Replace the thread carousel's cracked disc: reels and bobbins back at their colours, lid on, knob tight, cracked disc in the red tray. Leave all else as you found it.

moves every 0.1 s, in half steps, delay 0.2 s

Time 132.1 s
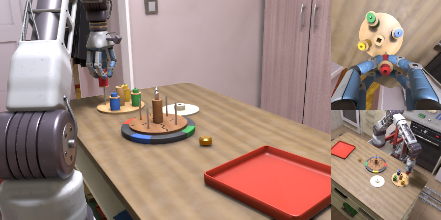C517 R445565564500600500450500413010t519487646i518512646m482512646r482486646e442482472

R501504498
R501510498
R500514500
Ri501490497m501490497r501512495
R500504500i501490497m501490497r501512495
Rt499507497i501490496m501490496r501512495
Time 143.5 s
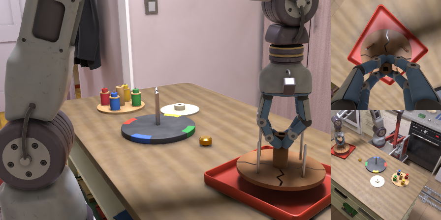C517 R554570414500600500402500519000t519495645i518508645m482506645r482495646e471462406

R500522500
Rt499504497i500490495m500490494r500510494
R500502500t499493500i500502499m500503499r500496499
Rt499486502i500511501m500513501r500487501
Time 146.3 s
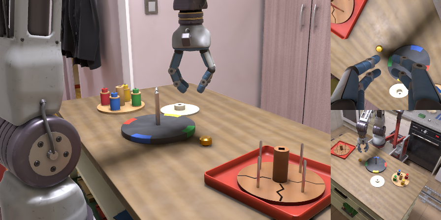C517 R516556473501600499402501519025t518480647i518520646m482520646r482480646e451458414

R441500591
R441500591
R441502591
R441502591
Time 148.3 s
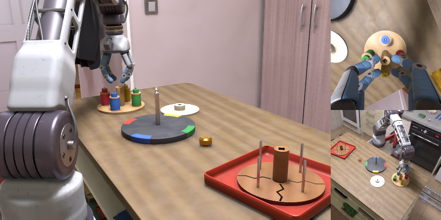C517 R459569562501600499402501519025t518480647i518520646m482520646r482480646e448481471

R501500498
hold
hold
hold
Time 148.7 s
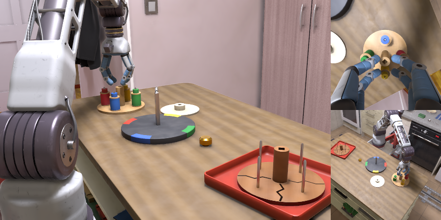C517 R459570562501600500402501519025t518480647i518520646m482520646r482480646e448482471

R503506499
R505514499
R503526499499500502500
R500534500t500503499i500499500m500499500r500501500
R500532500t500506499i500495500m500495500r500505500
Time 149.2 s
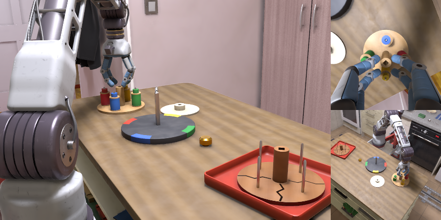C517 R460572561501600500402501518025t518480647i518520646m482520646r482480646e448482471

R500520500t500505500
R500510500t500504500i500495500m500495500r500505500
Rt500504500i500495500m500495500r500505500
Rt500505500i500495500m500495500r500505500
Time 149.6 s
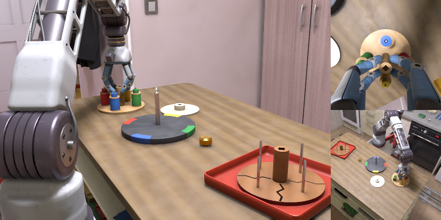C517 R459578562500600500402500518015t518485646i518516647m482516646r482484647e448483473

Rt500504500i500495500m500495500r500505500
Rt500499500i500495500m500495500r500505500
Ri500498500m500498500r500505500
Ri500501500m500501500r500506500
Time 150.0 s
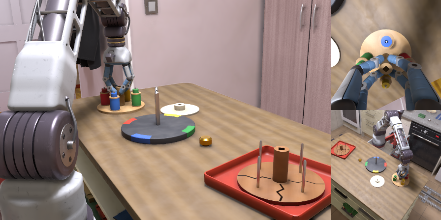C517 R460578561500600500402500518006t518490647i518511647m482511647r482489647e448483473

Rt500503499i500496498m500496498r500504498
Rt500508497i500488495m500488495r500511494
Rt500513494i500481491m500481491r500517490
R500498500t500511496m500484493r500515492
R500492500t500506498i500488495m500489495r500512495
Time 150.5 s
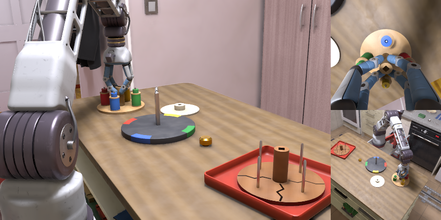C517 R459578561500600500402500518004t519490646i518510646m482508646r482493646e448483473

R500482500t499507497i500487494m500491495r500510495
R500466500m500491496
R501452498t499507497i500487494r500510495
R503432495t499508496i500485493m500489495r500512494
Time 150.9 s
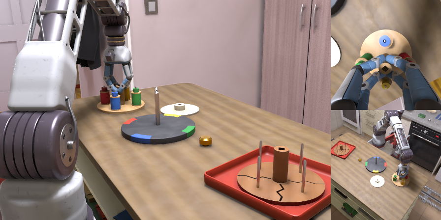C517 R459577561500600499402500518000t520493645i518507646m482503644r482496645e448483473

R505420491500502500500t499509496i500483492m500487494r500514493
R511408481t499511495i500481491m500486492r500516492
R517408468500504500500
R525410454500506500500m500485492
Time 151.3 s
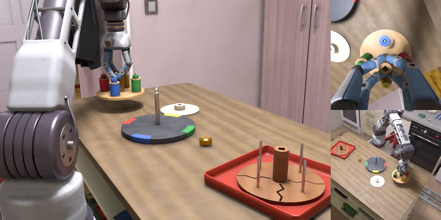C517 R460563560500600500402500519000t520493645i518507646m482503645r482496645e448480469

R531422441500506500500
R539438428500508500500
R545454417500510500500
R548472412498510499500
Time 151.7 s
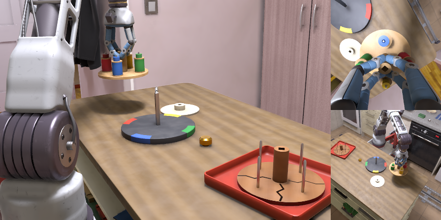C517 R465545551500600500403500523000t520494645i518506646m482503644r482496645e449472458

R547482409498508499500
R549492411500510500500
R550496409500510500500
R550498409498510499500
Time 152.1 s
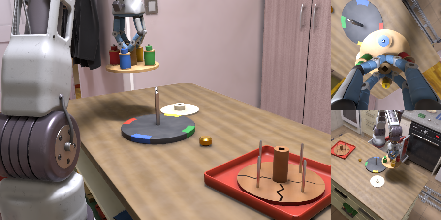C517 R475538532500600500404500529000t520494645i518506646m482503644r482495645e450464441

R549500411498510499500
R545504417498510499500
R540508426498508499500
R530516443500506500500
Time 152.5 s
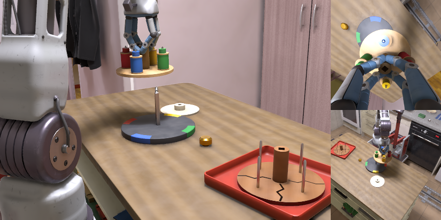C517 R486538512500600500407500537000t520494645i518506646m482503644r482495645e449460426

R521520461500504500500
R512520479
R505516491
R501508498
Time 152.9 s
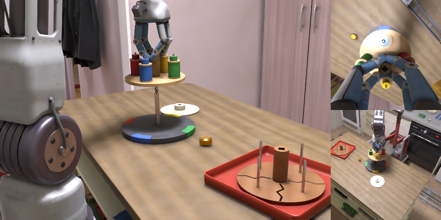C517 R493541499500600501409499541000t520494645i518506646m482503644r482495645e448458418

hold
hold
R497502501500506500500
R497506501500512500500
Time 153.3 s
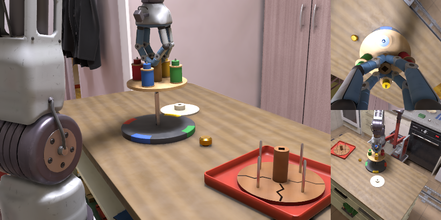C517 R493543498500600500409500541000t520494645i518506646m482503644r482495645e448458418

R497510501
R500512500500504500500
R500512500
R500512500
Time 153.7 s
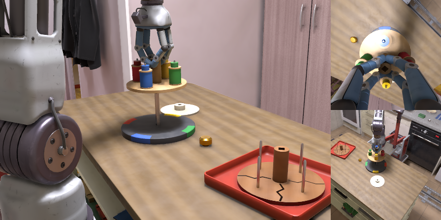C517 R493545498500600500411500546000t520494645i518506646m482503644r482495645e448458418

R500514500
R500516500
R500516500
R500514500
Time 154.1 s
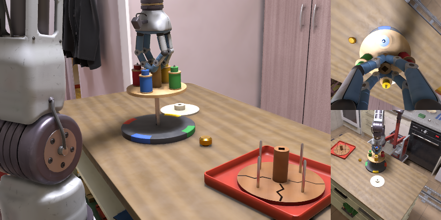C517 R493548498500600500412500547000t520494645i518506646m482503644r482495645e448458419

R500508500
hold
hold
R500508500
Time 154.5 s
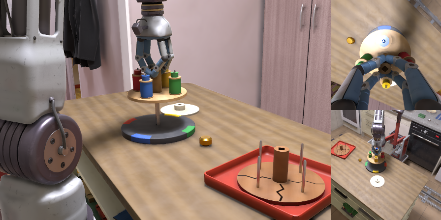C517 R493551498500600500412500547000t520494645i518506646m482503644r482495645e449459420

R500520500
R500536500
R500548500
R500556500
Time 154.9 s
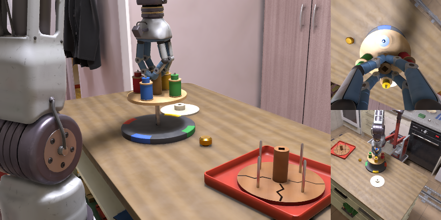C517 R493554498500600500412500547000t520494645i518506646m482502644r482495645e449459420

R500558500
R500556500
R500548500
R500534500
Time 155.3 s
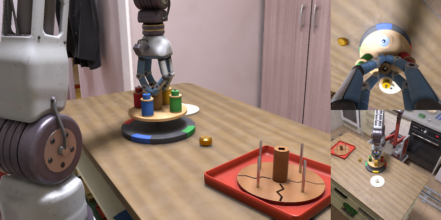C517 R493565498500600500412500547000t520494645i518506646m482503644r482495645e452460425

R500520500
R500508500t499504497i500489494m500493495r500510494
Rt499494500i500503499m500507500r500496499
Rt499487502i500513501m500516502r500486501
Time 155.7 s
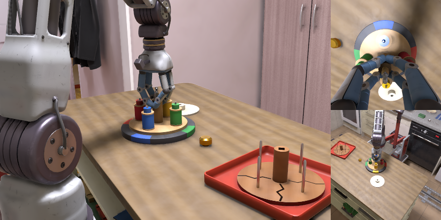C517 R493574498500600500412500547000t520494645i518506646m482503644r482495645e454461428

Rt499486502i500515501m500518503r500484502
Rt499489501i500514501m500514502r500484502
Rt499496501i500506501m500506501r500492501
R500498500t499500500i500501500m500501500r500498500
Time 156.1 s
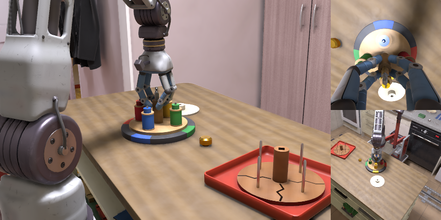C517 R493574498500600500412500547017t519483646i518516646m482515646r482485646e454461428

R500488500t500502500r500502500
R500474500r500502500
R500452500i500499500
R500432500
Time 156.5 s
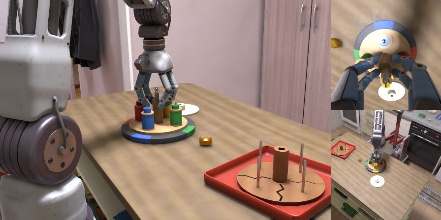C517 R493573498500600500412500547026t518479646i518521647m482521647r482479646e453461428

R500426500
R501434505t500498500i500502500m500502500r500498500
R511450532t500496500i500503500m500503500r500496500
R523466563t500497500i500503500
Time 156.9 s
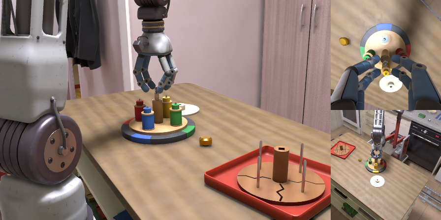C517 R493560498500600500412500547025t519480646i518520646m482520646r482480646e450459422

R533484585r500498500
R537494597
R538504604
R536512603
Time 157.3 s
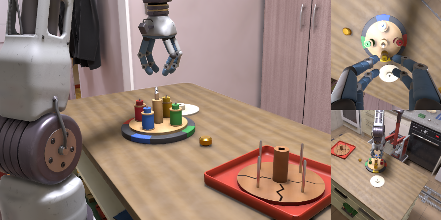C517 R497551510500600500412500547031t518477646i518523647m482523647r482476646e454461430

R536532596
R535552586
R526574569
R518590551
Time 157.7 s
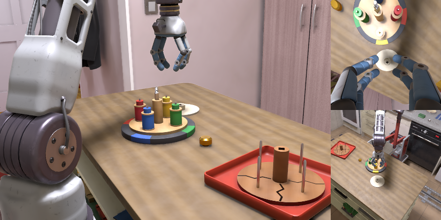C517 R505555532500600500412500547031t518477646i518524647m482523647r482476646e464471450

R510590530
R506582513500498500500
R502558504
R502536501
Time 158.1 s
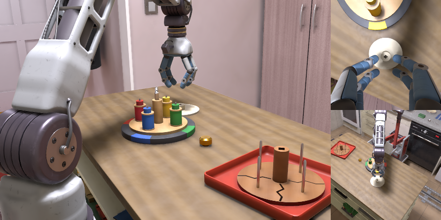C517 R510573544500600500412500547031t518477646i518524647m482523647r482476646e470481463

R500514500
hold
hold
hold
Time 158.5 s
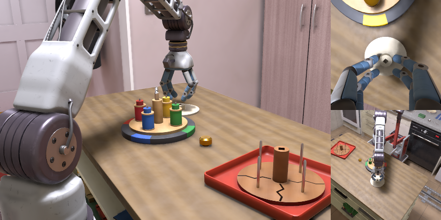C517 R510582544500600499411500546031t518477646i518524647m482523647r482476646e471483466

R500506500
R500514500
R500526500
R500532500t500501500i500498500m500498500r500501500
R500530500t500505500i500495500m500495500r500505500
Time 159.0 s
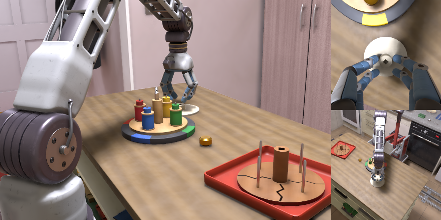C517 R510583544500600500411500546031t518477646i518524647m482523647r482476646e471483467

R500520500
Rt500505500i500495500m500495500r500505500
R500502500t500505500i500495500m500495500r500505500
Rt500505500i500495500m500495500r500505500
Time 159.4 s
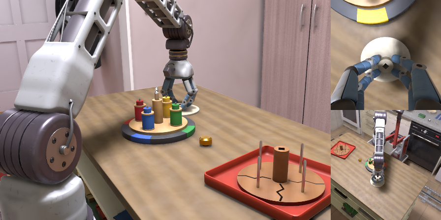C517 R510589544500600500411500546024t518481646i518520647m482520647r482480646e472485468

Rt500499500i500495500m500500499r500499500
Rt500503499i500495498m500494498r500505498
Rt500508497i500490496m500488496r500511496
Rt500512495i500485493m500483493r500518493
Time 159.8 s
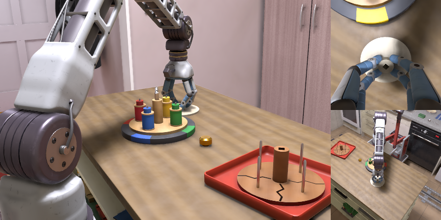C517 R510589544500600500411500546017t519484647i518516647m482518647r482482647e472485468

Rt500511495
R500498500m500485494
R500488500
R500474500
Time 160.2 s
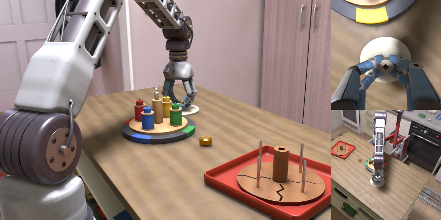C517 R510589544500600500411500546012t519486646i518514646m482515646r482484646e472485468

R500452500
R499430497
R496410491
R494400483
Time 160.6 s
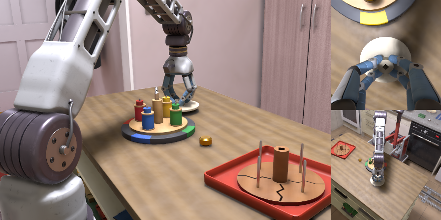C517 R510585544500600500411500546012t519486646i518514646m482515646r482484646e471484467

R488398469
R484404457
R476418439500502500500
R472438422
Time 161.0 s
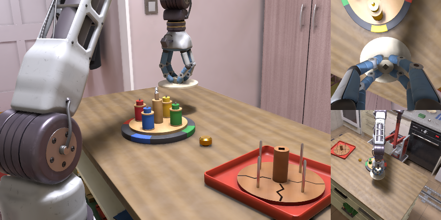C517 R509563541500600500411500546012t519486646i518514646m482515646r482484646e468477459

R467462408
R464484401
R462496400
R463502403500502500500
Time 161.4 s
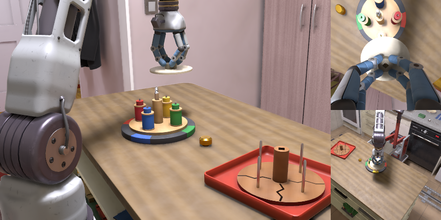C517 R503549525500600500412500547011t520487645i518514646m482513645r482485646e460466442

R467512415
R474522431
R485526458
R494522483t498508497i501486494m501488495r501514494
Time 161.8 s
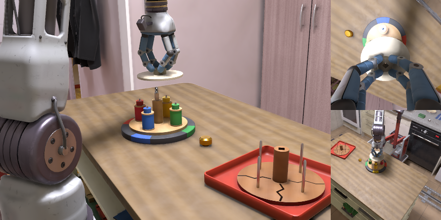C517 R495550504500600501412500548011t520487645i518514646m482513645r482485646e451459424

R499514497
R500504500
hold
hold
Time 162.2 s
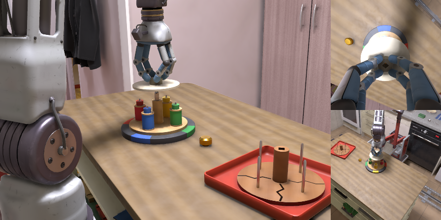C517 R493554498500600500412500548011t519486645i518514646m482513645r482485646e449459420

R500502500500496500500i501486494m501488495r501514494
R500506500500494500500i501486494m501488495r501514494
R499510502i501486494m501488495r501514494
R500512500500498500500i501486494m501488495r501514494
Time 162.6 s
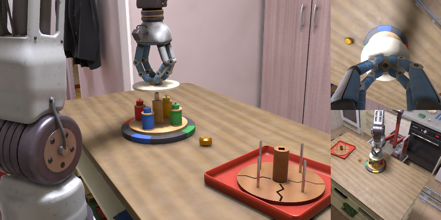C517 R493555498500600500411500546011t519486645i518514646m482513645r482485646e449459420

R500514500i501486494m501488495r501514494
R500516500i502486494m502488495r502514494
R500516500i502486494m502488495r502514494
R500516500i502486494m502488495r502514494
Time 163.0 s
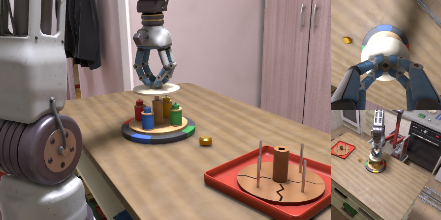C517 R493558498500600500411500545011t519486645i518514646m482513645r482485646e450459421

Ri502486494m502488495r502514494
Ri502486494m502488495r502514494
R500500500i502486494m502488495r502514494
Ri502486494m502488495r502514494
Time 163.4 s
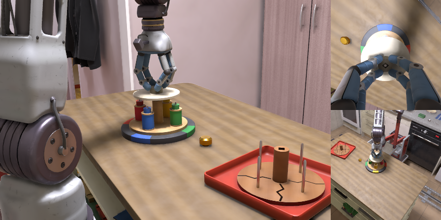C517 R493560498500600500411500545011t519486645i518514646m482513645r482485646e450459422

Ri502486494m502488495r502514494
R500508500i502486494m502488495r502514494
R500516500i502486494m502488495r502514494
R500518500i502486494m502488495r502514494
R500514500t499507498i502489496m502491497r502511496
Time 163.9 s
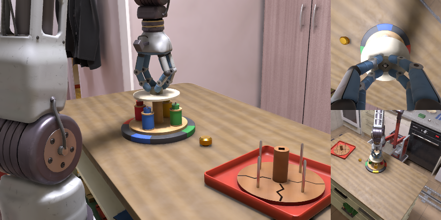C517 R493562498500600500411500545011t519486645i518514646m482513645r482485646e451459423

R500508500t500502499i501496499m501497499r501504499
Rt500499500i500501500m500501500r500499500
hold
Rt499499500i500501500m500501500r500499500
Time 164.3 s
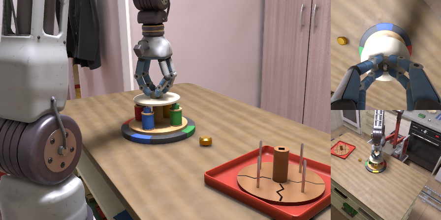C517 R493564498500600500411500545012t520486646i518514646m482514646r482485646e451460424

Rt499499500m500501500
Rt499497500i500503500m500503500r500497500
Rt499493500i500508500m500508500r500493500
Rt499491500i500509500m500510500r500492500
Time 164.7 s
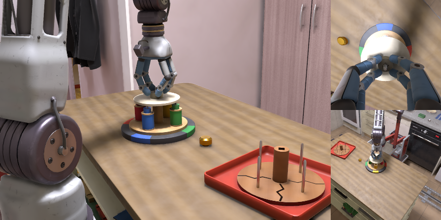C517 R493564498500600500411500545016t520484646i518516646m482515646r482483646e451460424

hold
Rt500498501i500502501m500503501r500499501
R500498500m500500501
R500490500r500501500
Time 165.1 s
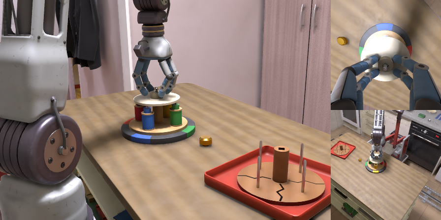C517 R493564498500600500411500545033t518475646i518524646m482525646r482475646e451460424

R500478500t500501500m500499500
R500464500
R504454498500498500500
R516456484498490499500
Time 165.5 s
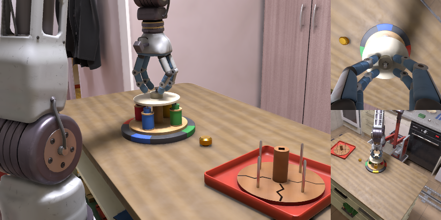C517 R493561498500600500411500545032t519476647i518524647m482524647r482476646e451459423

R532464470498480499500t500502500i500498500m500498500r500501500
R545476457500472500500t500502499i500496499m500497499r500503499
R554488449500468500500t500506498i500490497m500491498r500508498
R556496445500466500500t500501500i500499500m500499500r500501500
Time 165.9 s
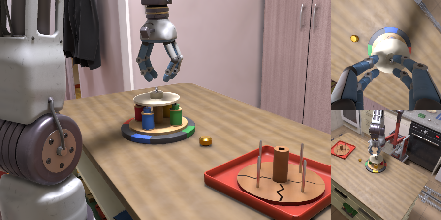C517 R497552494500600500406500535030t519477647i518523647m482523647r482477646e449458419

R556500445498464499500t500503499i500496499m500496499r500503499
R556508445498464499500t500498501i500504501m500503501r500497501
R556520445498464499500i500503501r500498501
R554542449498466499500
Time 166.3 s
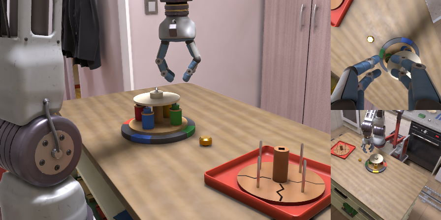C517 R510551482500600500400500510021t519481645i518518646m482519645r482481645e450458415

R550562455499470497500
R538580464499476497500
R527590474500482500500
R515586486500490500500
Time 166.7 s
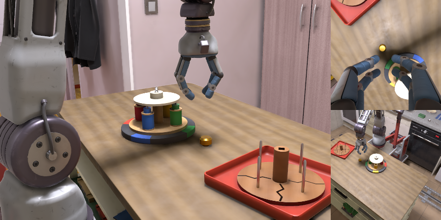C517 R521562471500600500401500486026t519479646i518521647m482521646r482479646e454459416

R507572492
R502548497
R500530500
R500512500
